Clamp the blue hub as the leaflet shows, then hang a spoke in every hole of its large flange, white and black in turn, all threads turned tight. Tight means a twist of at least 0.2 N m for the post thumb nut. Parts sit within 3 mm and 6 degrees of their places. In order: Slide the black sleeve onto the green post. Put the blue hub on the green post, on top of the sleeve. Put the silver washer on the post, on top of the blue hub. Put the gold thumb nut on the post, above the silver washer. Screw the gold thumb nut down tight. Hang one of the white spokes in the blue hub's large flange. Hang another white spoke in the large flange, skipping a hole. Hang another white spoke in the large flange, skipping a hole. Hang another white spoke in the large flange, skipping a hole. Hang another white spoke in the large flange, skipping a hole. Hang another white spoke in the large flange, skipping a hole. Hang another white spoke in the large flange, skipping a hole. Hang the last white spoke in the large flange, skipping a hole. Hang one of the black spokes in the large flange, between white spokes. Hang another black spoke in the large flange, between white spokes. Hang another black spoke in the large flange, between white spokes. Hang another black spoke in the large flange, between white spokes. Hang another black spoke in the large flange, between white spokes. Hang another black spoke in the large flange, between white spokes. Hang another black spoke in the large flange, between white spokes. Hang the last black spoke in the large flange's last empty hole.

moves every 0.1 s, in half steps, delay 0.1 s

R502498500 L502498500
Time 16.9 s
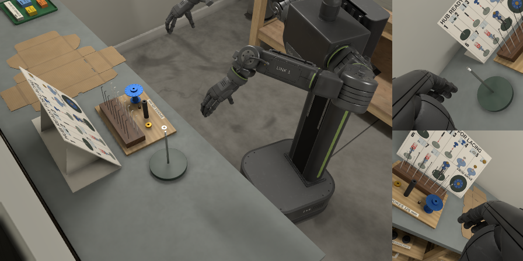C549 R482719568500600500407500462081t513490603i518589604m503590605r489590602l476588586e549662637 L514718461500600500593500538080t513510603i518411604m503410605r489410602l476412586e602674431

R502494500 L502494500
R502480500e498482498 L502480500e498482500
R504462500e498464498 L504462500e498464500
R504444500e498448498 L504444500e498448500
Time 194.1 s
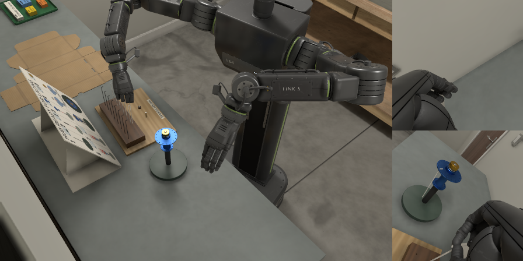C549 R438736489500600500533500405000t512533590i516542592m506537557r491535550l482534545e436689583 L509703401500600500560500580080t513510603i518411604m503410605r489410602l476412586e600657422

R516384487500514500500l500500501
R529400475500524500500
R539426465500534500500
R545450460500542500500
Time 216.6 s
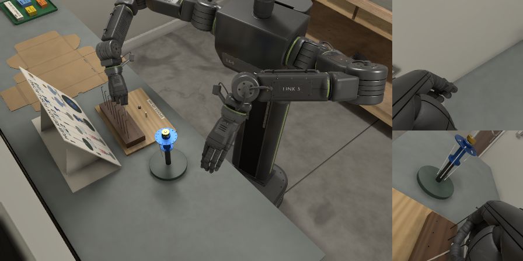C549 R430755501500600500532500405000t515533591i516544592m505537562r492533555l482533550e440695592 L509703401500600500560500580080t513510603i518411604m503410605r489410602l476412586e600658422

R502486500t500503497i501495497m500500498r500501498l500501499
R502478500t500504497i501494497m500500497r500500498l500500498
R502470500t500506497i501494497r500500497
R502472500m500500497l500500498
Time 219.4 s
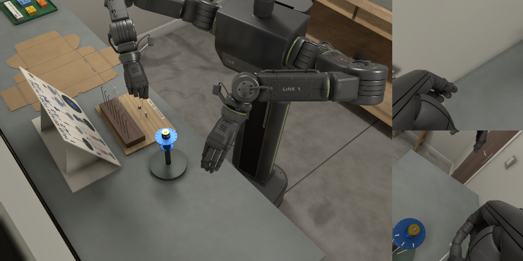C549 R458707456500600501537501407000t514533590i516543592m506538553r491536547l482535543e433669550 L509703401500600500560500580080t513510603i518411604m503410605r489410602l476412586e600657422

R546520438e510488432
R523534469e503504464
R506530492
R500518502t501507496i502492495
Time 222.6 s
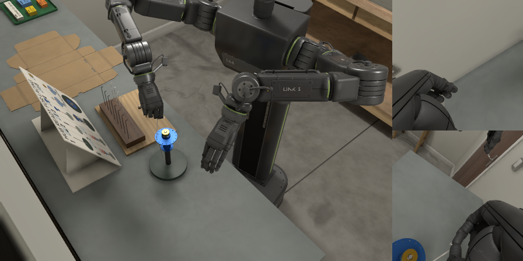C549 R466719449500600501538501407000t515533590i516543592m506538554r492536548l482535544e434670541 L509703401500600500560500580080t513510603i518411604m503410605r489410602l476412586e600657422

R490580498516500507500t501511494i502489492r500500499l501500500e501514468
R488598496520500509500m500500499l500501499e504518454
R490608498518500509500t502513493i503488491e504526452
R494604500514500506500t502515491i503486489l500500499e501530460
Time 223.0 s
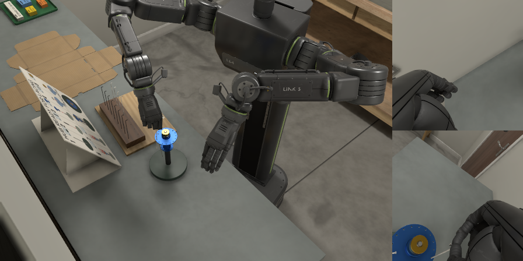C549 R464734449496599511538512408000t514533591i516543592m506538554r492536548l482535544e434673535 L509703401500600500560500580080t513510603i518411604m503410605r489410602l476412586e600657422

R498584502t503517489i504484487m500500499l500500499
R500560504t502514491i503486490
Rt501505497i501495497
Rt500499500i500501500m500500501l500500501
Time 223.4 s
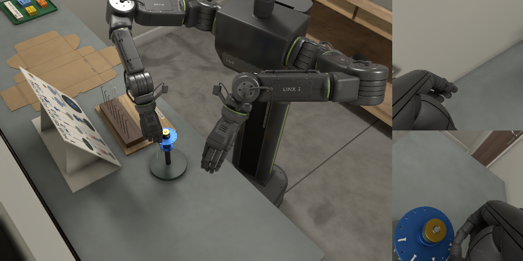C549 R464746449495599514538515409000t514533591i516543592m506538553r492536547l482535543e434677531 L509703401500600500560500580080t513510603i518411604m503410605r489410602l476412586e600657422

R502500502t500498500
R502492502t500497500i500502500
R500472506t500493500i499509500m500500503r500500503l501498502
R493454516t500495500m500500505r500499503l500499502
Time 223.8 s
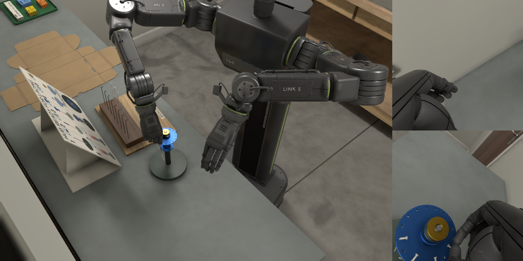C549 R464745449495599514537515409000t514529591i516546592m506538555r492536548l482534544e434677532 L509703401500600500560500580080t513510603i518411604m503410605r489410602l476412586e600657422

R474460545496500500500m500500505r500497504l501498503
R455478573494502498500m500500504r500498503l500499504e483506587
R447498586m500499504r500499503e483516599
R449508582496502498500e489518592
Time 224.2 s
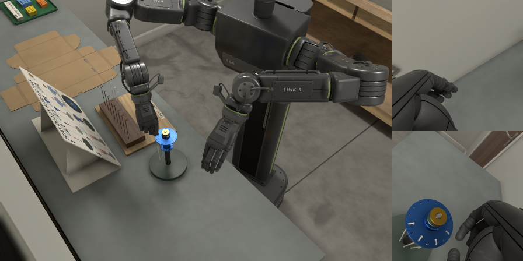C549 R458740458495599511537512408006t514526591i515552592m506537561r492533553l482532548e431677544 L510703401500600500560500580080t513510603i518411604m503410605r489410602l476412586e600657422

R453512574496502498500r500500502l501500501
R458512569496502498500l501500501
R460510567496502498500
R460510569r500501501
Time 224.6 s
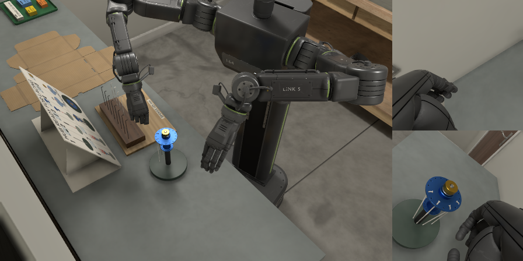C549 R450742470497600509536509407006t514526591i515552592m506536562r492533555l482532550e431681559 L509703401500600500560500580080t513510603i518411604m503410605r489410602l476412586e600658422

R460510569496502498500
R460512569
R460512569496502498500
R460512569
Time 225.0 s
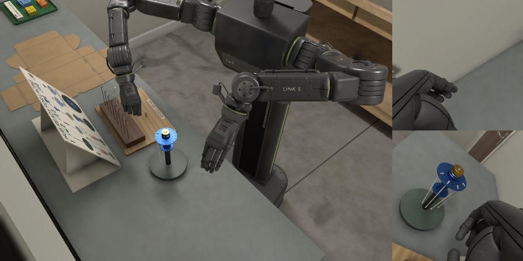C549 R443744481498600506535506407006t514526591i515552592m506536562r492534555l482532550e432686573 L509702402500600500560500580080t513510603i518411604m503410605r489410602l476412586e600658422

R460510567496502500500
R460510567496502500500
R460510567496502500500
R460510567496502498500
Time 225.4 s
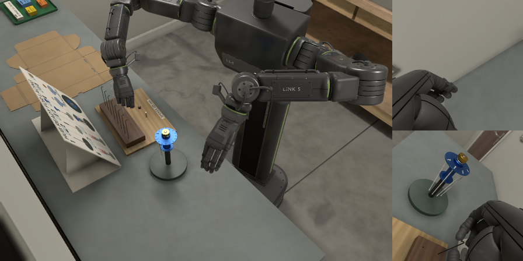C549 R435746493499600503534504406006t514526591i515552592m506536562r492534555l482532550e437692585 L509703401500600500560500580080t513510603i518411604m503410605r489410602l476412586e600658422

R460510567
R460510567496502498500
R462510563
R468508555498502500500
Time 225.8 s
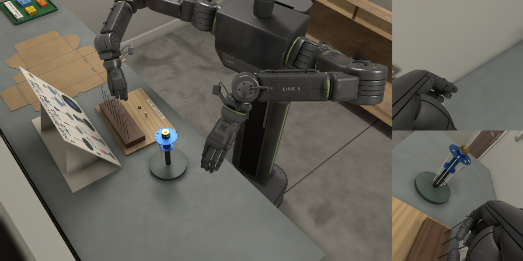C549 R428748504500600501533501406006t514526591i515552592m506536562r492534555l482532550e442695594 L509703401500600500560500580080t513510603i518411604m503410605r489410602l476412586e600658422

R481504537
R491502520500500500500
hold
hold
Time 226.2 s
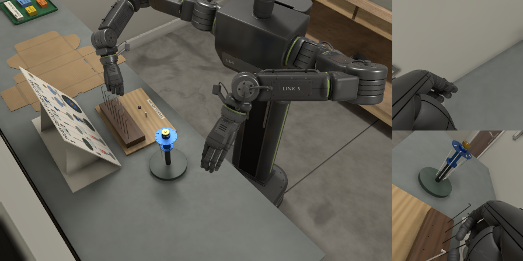C549 R425749508500600500533500406006t514526591i515552592m506536562r492534555l482532550e444697597 L509702402500600500560500580080t513510603i518411604m503410605r489410602l476412586e600658422

hold
hold
hold
hold
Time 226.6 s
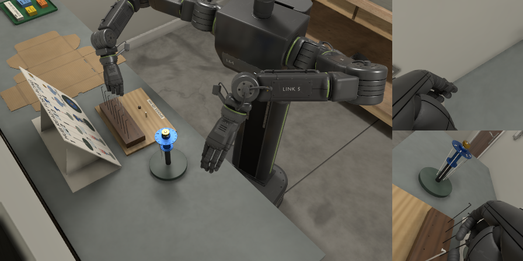C549 R425749508500600500533500406006t514526591i515552592m506536562r492534555l482532550e444697597 L509703402500600500560500580080t513510603i518411604m503410605r489410602l476412586e600658422

R504498498
hold
hold
hold
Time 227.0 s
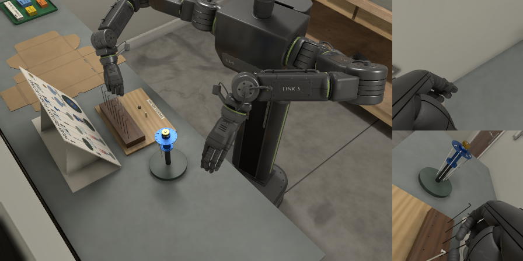C549 R426749508500600500533500406006t514526591i515552592m506536562r492534555l482532550e444697597 L509703401500600500560500580080t513510603i518411604m503410605r489410602l476412586e600658422

hold
R502514500
R502530500
R502538500
R502532500
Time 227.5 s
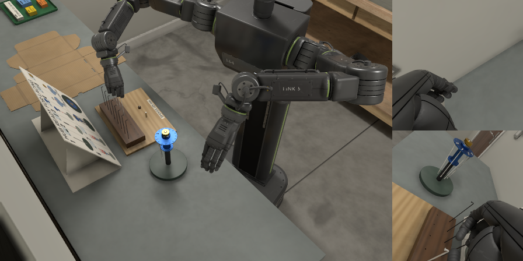C549 R426753508500600500533500406006t514526591i515552592m506536562r492534555l482532550e443697596 L509703401500600500560500580080t513510603i518411604m503410605r489410602l476412586e600658422

hold
R504508500
hold
hold
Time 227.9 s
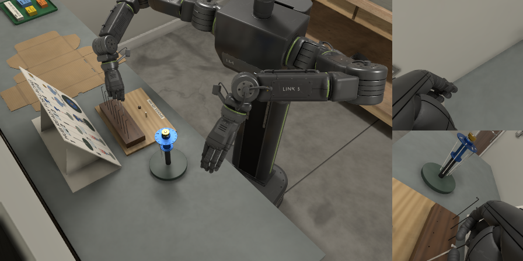C549 R426755508500600500533500406006t514526591i515552592m506536562r492534555l482532550e443697596 L509703402500600500560500580080t513510603i518411604m503410605r489410602l476412586e600658422

hold
Rt500505500i500495500
hold
Ri500494500
Rt500503500i501494500
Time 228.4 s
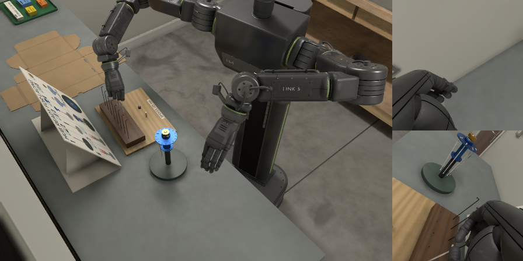C549 R426755508500600500533500406000t514530591i515548592m506536562r492534555l482532550e443696596 L509703401500600500560500580080t513510603i518411604m503410605r489410602l476412586e600658422

Ri501494499
Rt500503500
Rt500504499i500498499
Rt500500499
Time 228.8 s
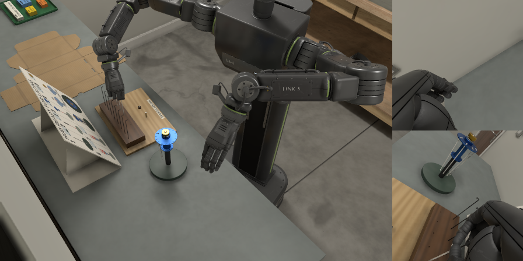C549 R426755508500600500533500406000t514533591i516543592m506536562r492534555l482532550e443696596 L509703401500600500560500580080t513510603i518411604m503410605r489410602l476412586e600658422

R502494500t501503497i501495497m500500499r500500499
R500486500t502506496i502492495m500500497r500500497l500500498
R500476500t502508495i502492494
R502470500i502492495m500500497l501500498
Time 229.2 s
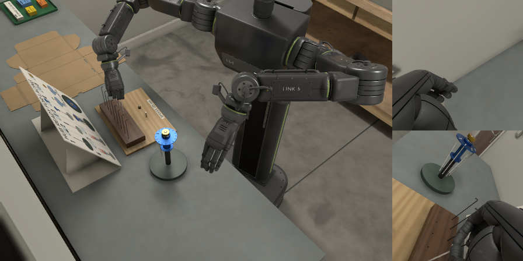C549 R425754508500600500533500406000t514532590i516542592m506536560r492534553l482533548e443696596 L509703401500600500560500580080t513510603i518411604m503410605r489410602l476412586e600658422

R502474500m500500497r500500498l501501498
R502482502t501507497i501493496r500500498
R502492502m500500497r500500498l500500498
Rr500500498l500500498
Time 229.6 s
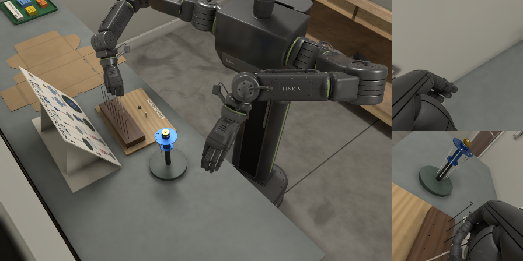C549 R425750508500600500533500406000t514532591i518542591m506537557r492534551l483533546e443696596 L509703401500600500560500580080t513510603i518411604m503410605r489410602l476412586e600658422

Rm500500497r500500498
hold
R504496500m500501498r500501498l500501498
R504482500t503506497i499495497
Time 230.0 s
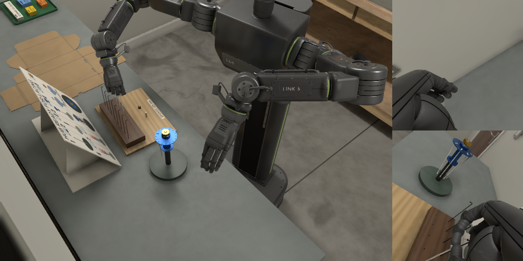C549 R425750508500600500533500406000t513533590i519541591m506537554r492534549l482534544e443696596 L509703401500600500560500580080t513510603i518411604m503410605r489410602l476412586e600658422

R502462500t503503498i498497498l500501499
R502442500m500500501r499501500
R502426500l500500501
R504406500i501497498
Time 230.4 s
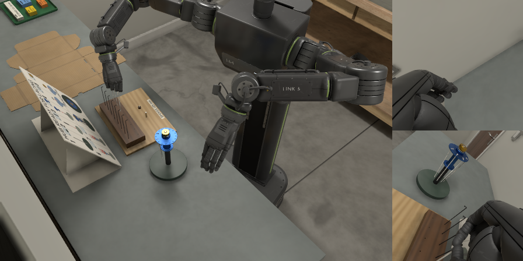C549 R425742508500600500533500406000t512532590i516541591m506537554r491535548l482534543e444696597 L509703402500600500560500580080t513510603i518411604m503410605r489410602l476412586e600658422

R504390498
R512382486500494500500t505504498
R525386469500488500500m500500501r500500501
R544410441500478500500m500500502l500500501
